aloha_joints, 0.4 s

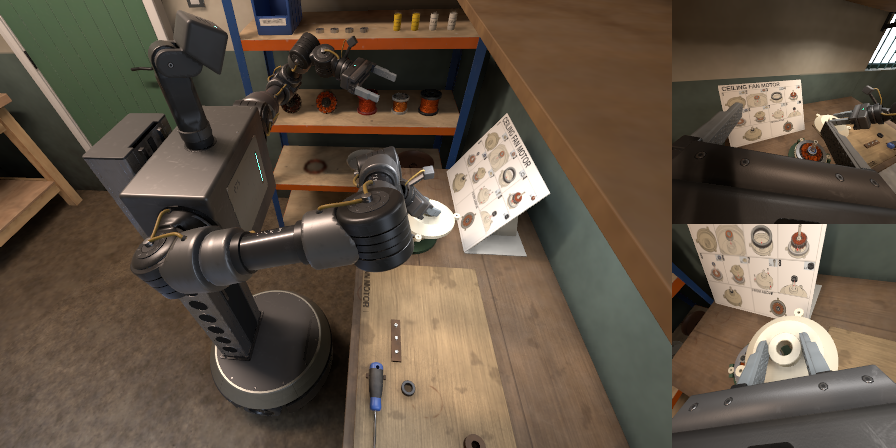R joints 108 3 -105 104 -55 -33 -23, 592 82 1013, 67 38 -64, 50 -87 0, 43. L joints -5 78 53 140 -59 -3 -71, 454 394 1207, 89 -40 -22, -43 -89 -13, 110. Torso joints 684. Base. Camera 421 -573 1628, -10 68 -73, 99 10 -4
[-0.085, 1.355, 0.927, 2.445, -1.034, -0.049, -1.243, 1.00, 1.879, 0.057, -1.824, 1.809, -0.954, -0.580, -0.401, 0.39, 0.684, 0.000, 0.000, 0.000]

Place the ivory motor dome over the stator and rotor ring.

[-0.084, 1.360, 0.928, 2.444, -1.032, -0.048, -1.239, 1.00, 1.905, -0.229, -1.794, 1.621, -1.139, -0.566, -0.140, 0.30, 0.683, 0.000, 0.000, 0.000]
